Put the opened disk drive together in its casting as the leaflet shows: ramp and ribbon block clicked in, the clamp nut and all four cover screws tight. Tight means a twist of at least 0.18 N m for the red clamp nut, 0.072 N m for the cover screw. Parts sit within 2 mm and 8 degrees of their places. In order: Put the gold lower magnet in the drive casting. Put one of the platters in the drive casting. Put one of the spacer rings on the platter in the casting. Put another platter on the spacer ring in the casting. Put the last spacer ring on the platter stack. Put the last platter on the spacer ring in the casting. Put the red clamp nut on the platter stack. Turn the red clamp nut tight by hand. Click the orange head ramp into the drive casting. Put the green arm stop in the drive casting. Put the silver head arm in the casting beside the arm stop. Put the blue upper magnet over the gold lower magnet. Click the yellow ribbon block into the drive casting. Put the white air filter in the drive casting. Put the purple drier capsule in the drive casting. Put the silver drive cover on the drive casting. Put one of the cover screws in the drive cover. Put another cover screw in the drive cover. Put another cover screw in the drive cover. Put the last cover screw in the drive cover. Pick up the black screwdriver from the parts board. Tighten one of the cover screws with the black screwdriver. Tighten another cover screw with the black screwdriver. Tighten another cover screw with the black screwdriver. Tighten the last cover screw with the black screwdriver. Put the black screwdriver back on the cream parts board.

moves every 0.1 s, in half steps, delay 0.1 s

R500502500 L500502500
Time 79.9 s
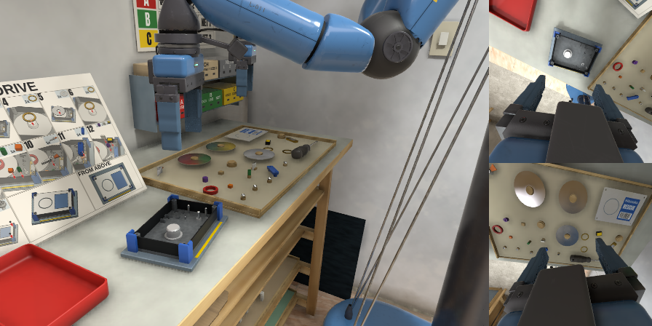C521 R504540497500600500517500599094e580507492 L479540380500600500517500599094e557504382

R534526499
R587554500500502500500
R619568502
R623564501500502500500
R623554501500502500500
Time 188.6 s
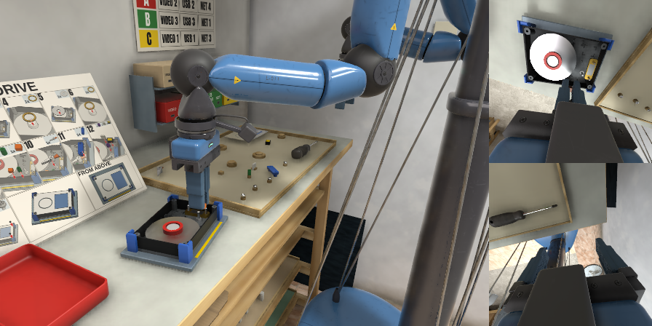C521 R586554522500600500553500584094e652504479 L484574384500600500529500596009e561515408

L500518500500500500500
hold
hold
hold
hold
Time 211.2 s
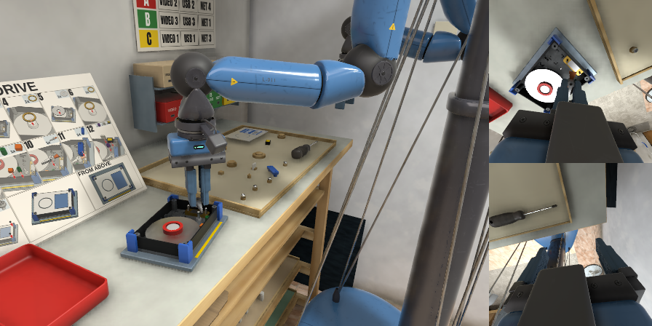C521 R586554522500600500553500585094e653504479 L483575390500600500595500532013e561515408

hold
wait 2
L500512500
L500518500
L500520500
L501518502
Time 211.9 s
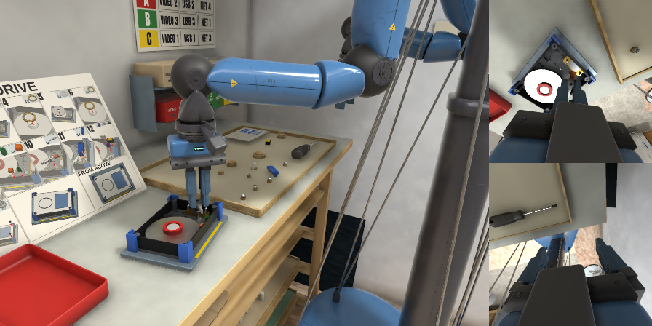C521 R586554522500600500553500585094e653504479 L483576389500600500595500532013e561515408

hold
hold
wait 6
L502508499
hold
hold
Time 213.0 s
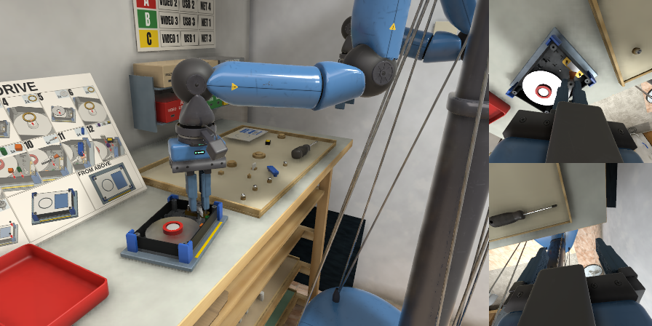C521 R586554522500600500553500585094e653504479 L483577390500600500595500532013e561515408

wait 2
L500510500
L500512500
L499516498
L499516498
L500516500
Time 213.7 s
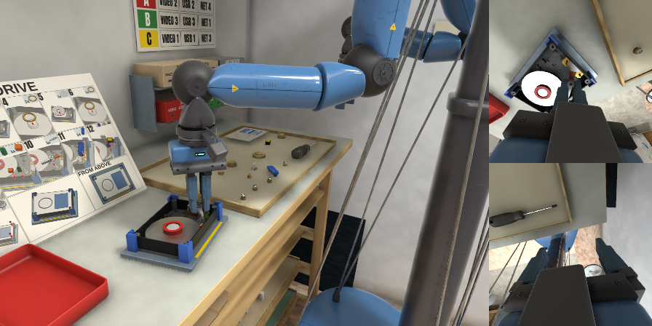C521 R586554522500600500553500584094e653504479 L483578390500600500595500532013e561515408

L500518500
L500518500
L500516500
L499514498
hold
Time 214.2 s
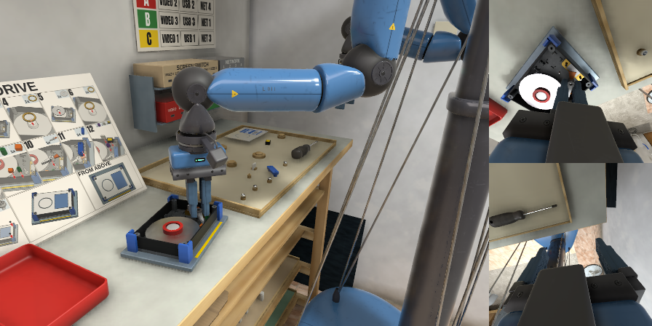C521 R586554522500600500553500584094e653504479 L483581390500600500595500532012e561515408

L502508499498500501514
L502508499498500501505
hold
hold
L504508500
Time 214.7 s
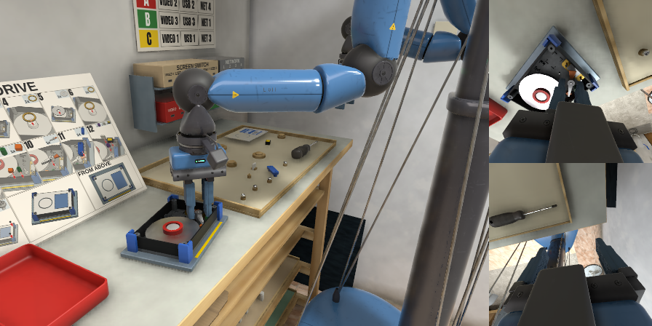C521 R586554522500600500553500585094e653504479 L483581389499600500595501532026e561515408

hold
hold
hold
hold
hold
L500494500
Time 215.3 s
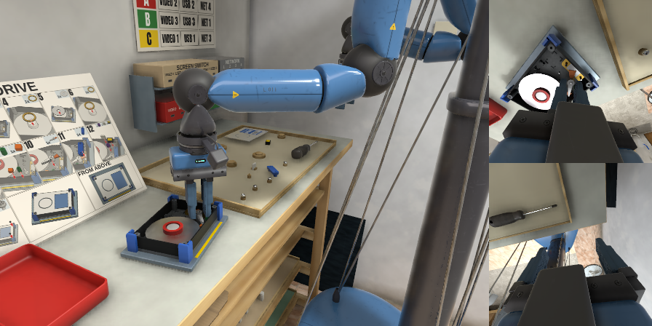C521 R586554522500600500553500585094e653504479 L483581389500600500595500532017e561515408

L502478504500500500503
L512466519
L525462539500500500511
L543478570
L556498595502502499519
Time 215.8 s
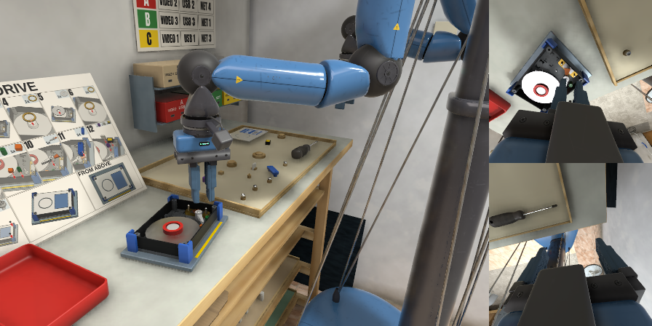C521 R586554522500600500553500584094e653504479 L486573394500600500595501532017e565515409

L563508605
L565510608500500500509
L565510608
L564510606
L564510606
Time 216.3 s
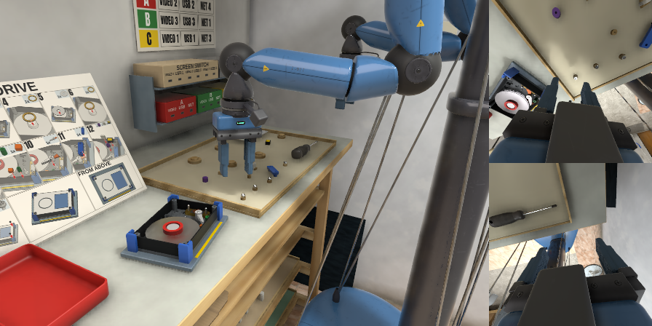C521 R586554522500600500553500585094e653504479 L502572422499600499595501531045e580514405

L564508607
L561508601
L558510594504500498504
L548512579
L535516559
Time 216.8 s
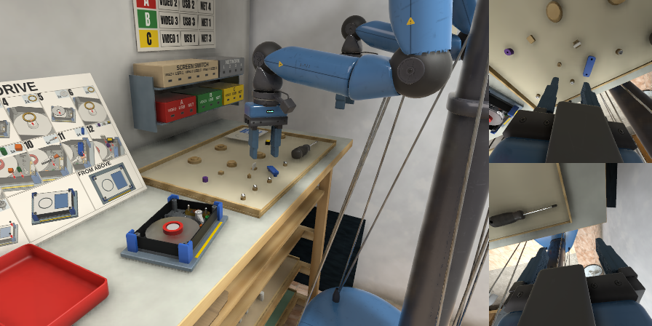C521 R586554522500600500553500585094e652504479 L518572449499600499595501531045e577513395

L519524533502500499497
L506528512
L501522502
hold
hold
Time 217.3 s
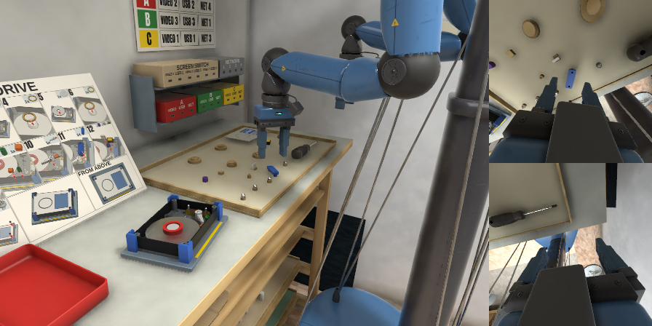C521 R586554522500600500553500585094e653504479 L523575458500600500595501531047e573514396

hold
hold
L502518499500502500482
L503530496500502500480
L503534494500502500500
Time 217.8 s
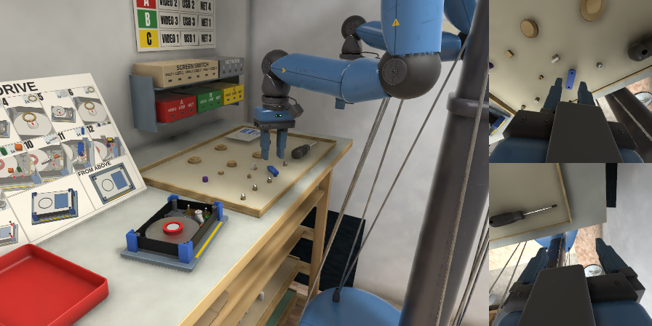C521 R586554522500600500553500584094e653504479 L523577457500600500595500530027e573514395

L503534494
L501530497
L500528500
L500524500
L500522500
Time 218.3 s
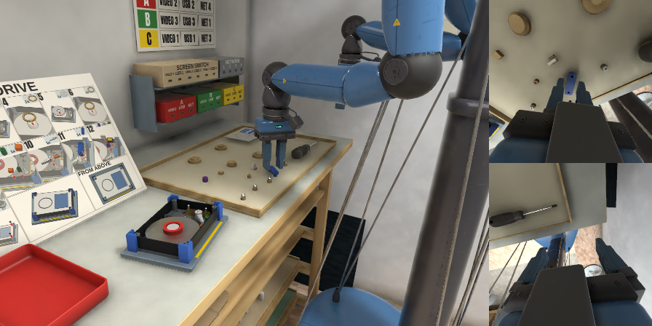C521 R586554522500600500553500584094e653504479 L524584456500600500595500530027e574514395

hold
L500510500
hold
hold
L500508500500500500482
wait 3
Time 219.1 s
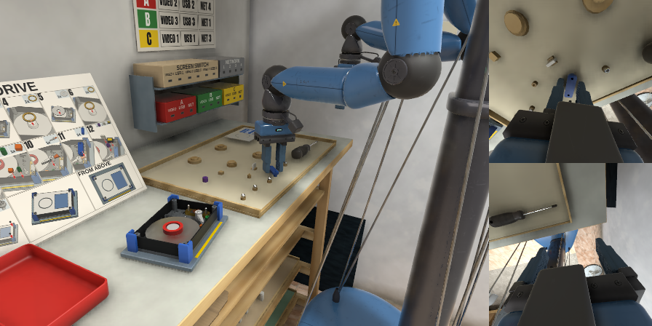C521 R586554522500600500553500585094e653504479 L524585457500600500595500530027e574514395

hold
hold
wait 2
L500490500
L499472498
L494454489500498500500
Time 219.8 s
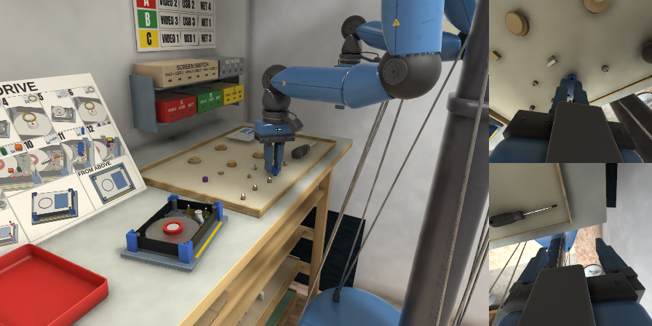C521 R586554522500600500553500585094e653504479 L524584457500600500595500530016e574514395

L484444477500490500500
L460462444499474498500
L437490413499458498500
L425504399500450500500
L423508394498450501500
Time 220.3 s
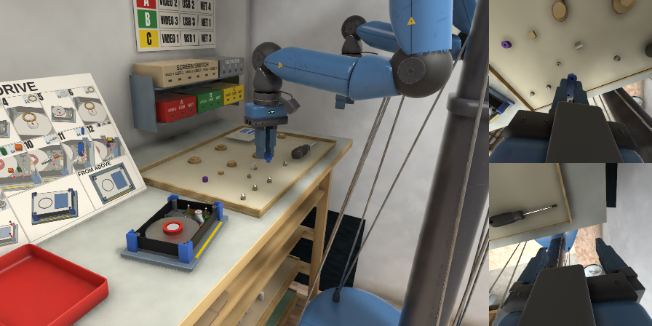C521 R586554522500600500553500585094e652504479 L515572445501600501588499547016e579513396

L422510392496450502500
L422510392496450502500
L422508392498450501500
L423508395497450499500
L432508407497456499500
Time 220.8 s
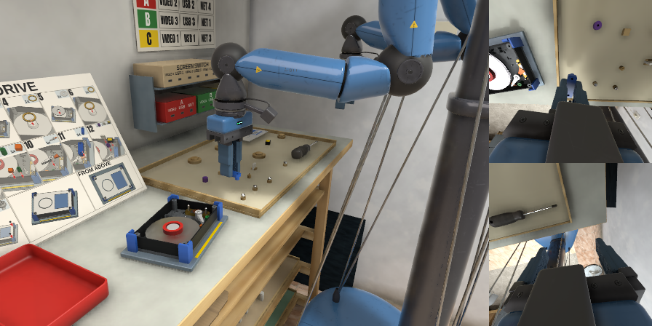C521 R586554522500600500553500584094e653504478 L495572416500600502557499582016e574515407

L442508422496464502500
L460512444498474501500
L475516465498482501500
L487518484
L497520495
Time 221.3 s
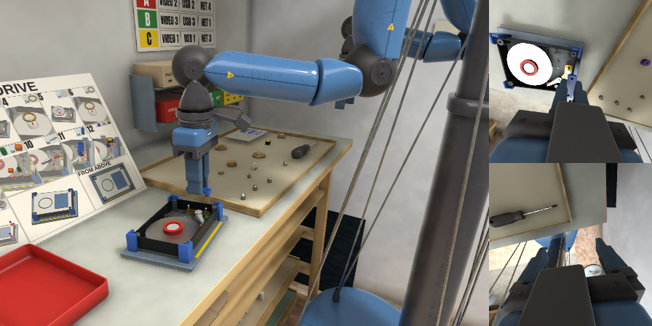C521 R586554522500600500553500585094e652504479 L482573397500600500530500595016e561515408

L499516498
L500512500
hold
hold
hold
hold
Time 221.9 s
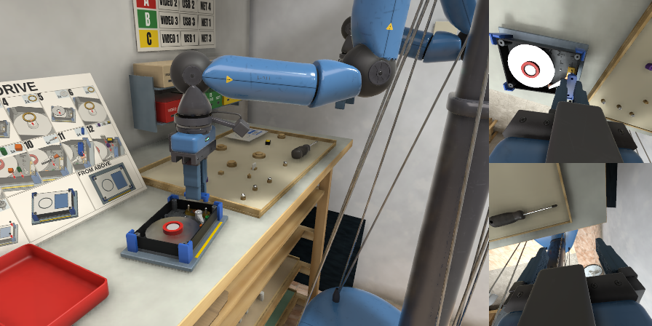C521 R586554522500600500553500585094e653504479 L481575397500600500529500596016e561515408

hold
L500514500
L499520498500498500500
L501522497
L502520499
hold
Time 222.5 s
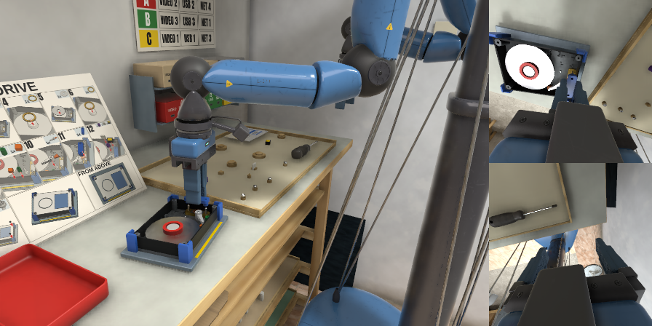C521 R586554522500600500553500585094e653504479 L481577396500600500528500596016e560515408

hold
L500508500
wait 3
L500508500
L500512500
L500514500
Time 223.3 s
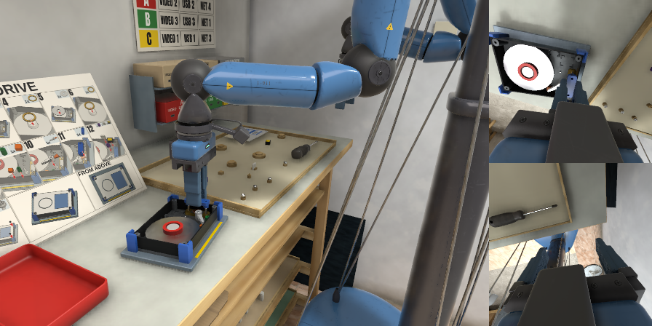C521 R586554522500600500553500585094e653504479 L481578396500600500528500596016e560515408

L500516500
hold
L500510500
L500508500500500500515
L500508500500500500504
hold
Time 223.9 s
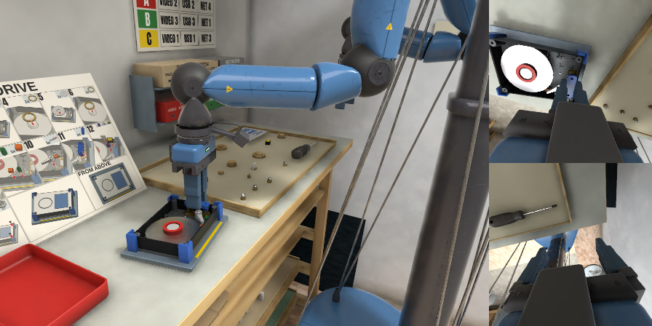C521 R586554522500600500553500585094e653504479 L481580396500600500528500596016e560515408

hold
hold
hold
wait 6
L502492499
L503476505500502500503
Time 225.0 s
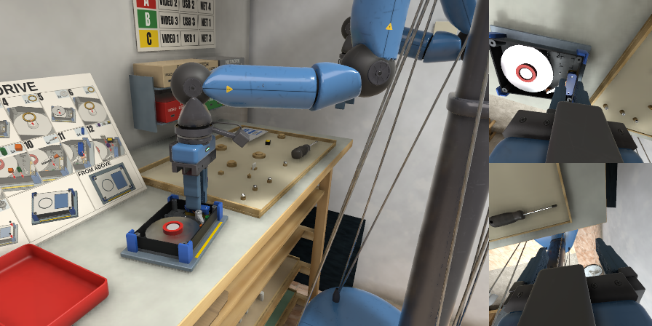C521 R586554522500600500553500585094e653504479 L481579396500600500528500596020e560515408

L514472536500512500500
L526476572499524498508
L537490602499534498500
L544502619502540499504
L546508625502542499500
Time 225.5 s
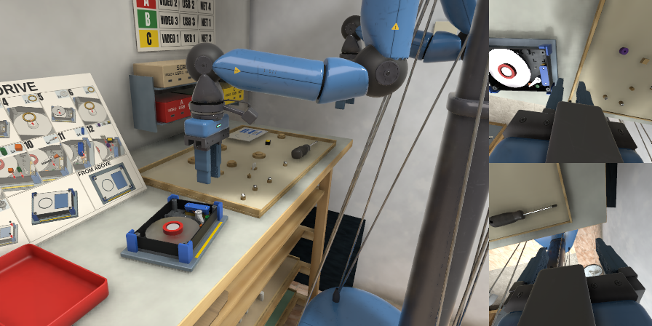C521 R586554522500600500553500584094e653504479 L487572414500600499547501588032e566515408

L545508626502542499505
L545510626502544499500
L546510627502544499504
L544508628502542499500
L544508628502542499505
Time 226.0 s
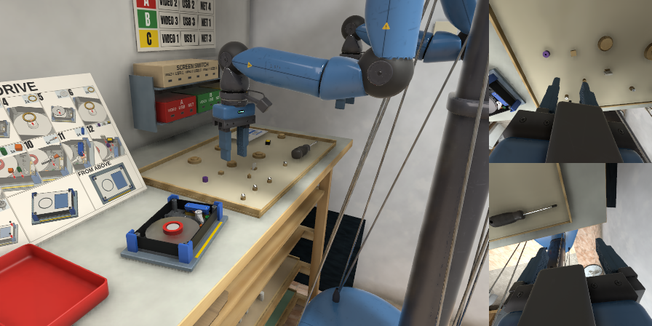C521 R586554522500600500553500585094e653504479 L499572448500600499578501562041e567515406

L546508629502544499500
L546508629502544499500
L545508627504542498500
L545508627504542498500
L545508627502544499500
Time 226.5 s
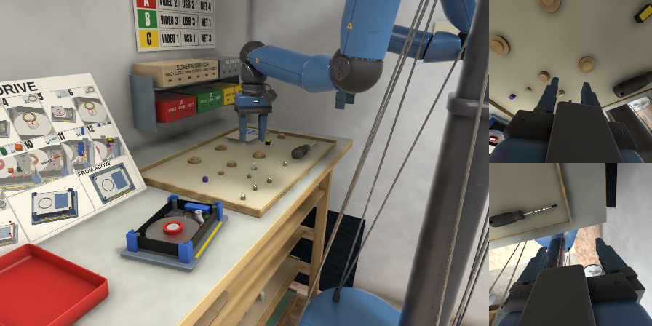C521 R586554522500600500553500585094e653504479 L511572483500600499596500526046e558515416

L544506628502544499500
L543506626502542499500
L542508620502540499500
L535508599502534499500
L527512574502526499500
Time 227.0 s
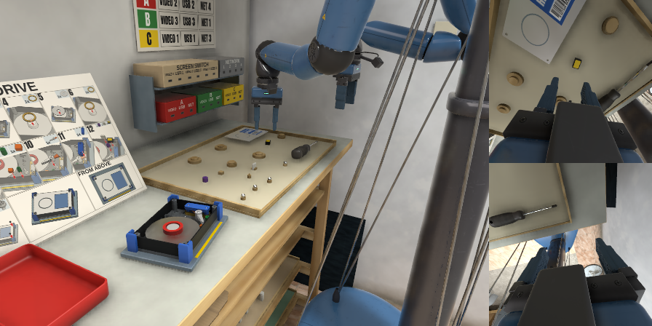C521 R586554522500600500553500584094e653504479 L523572516500600499599500487046e551509440

L516520544502514499500
L506526515
L501522502
L500514500500500500500
hold
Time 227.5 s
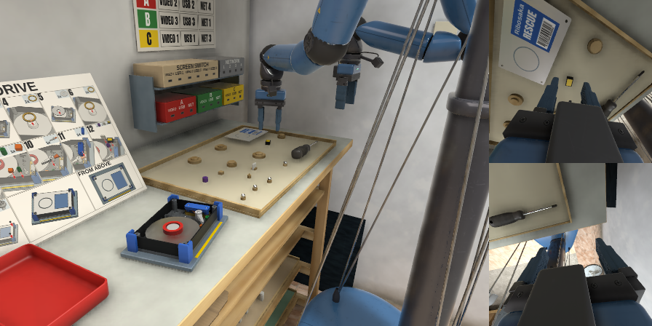C521 R586554522500600500553500585094e653504479 L525576524500600500598500479046e550505449

hold
hold
L499518498500502500482
L497530495500502500480
L497534495
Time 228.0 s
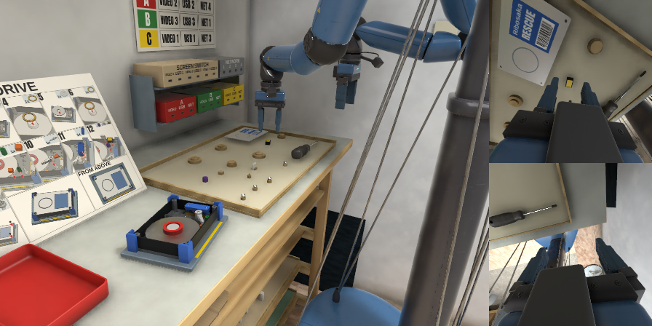C521 R586554522500600500553500584094e653504479 L525577524500600499598500478046e550505449

L498534496
L499530498
L499526498
L500524500
L502522499
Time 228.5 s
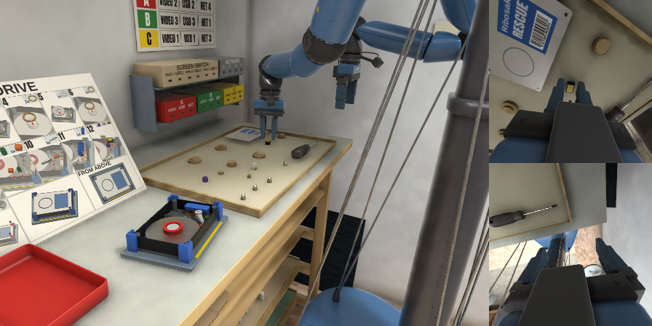C521 R586554522500600500553500585094e653504479 L525584523500600499598500478026e549504450

L500516500
hold
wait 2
L502508499500500500482
hold
hold
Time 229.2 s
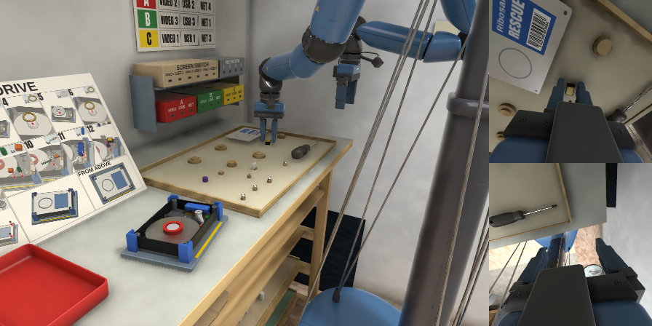C521 R586554522500600500553500585094e653504479 L525585523500600500598500478026e549504451

hold
hold
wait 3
L500492500
L499474498
L495454491500496500500
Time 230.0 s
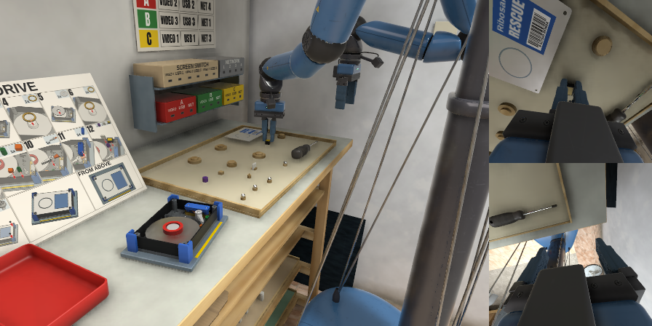C521 R586554522500600500553500585094e653504479 L525584523500600500598500478015e549504450

L490442476500488500500
L475462439500460500500
L458490405500434500500
L450504386500422500500
L447508381500418500500
